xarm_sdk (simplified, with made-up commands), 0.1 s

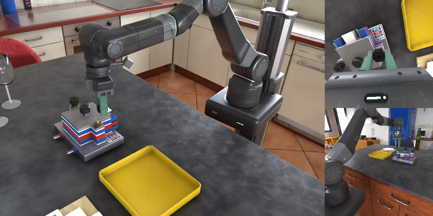R 709 -182 151, 1 -1 -100, 39 92 0, 28. Base. Camera 1164 431 628, -66 -54 -53, -65 76 4
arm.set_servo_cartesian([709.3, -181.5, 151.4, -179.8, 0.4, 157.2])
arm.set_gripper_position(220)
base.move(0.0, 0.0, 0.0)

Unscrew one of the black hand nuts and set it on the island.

arm.set_servo_cartesian([670.2, -161.7, 153.8, -179.8, 0.3, 157.3])
arm.set_gripper_position(0)
base.move(0.1, -0.1, 0.0)
